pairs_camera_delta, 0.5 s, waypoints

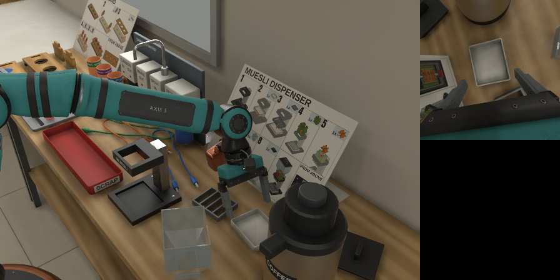R 99 168 1112, 21 95 23, -86 29 -42, 104. Base. Camera 835, 0 -82 -57

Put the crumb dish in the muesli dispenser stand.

position x=-1 y=+29 z=+20 rotation rx=+0.0 ry=-0.4 rz=-0.3 | base forward=+0 left=+0 turn_left=+0.0
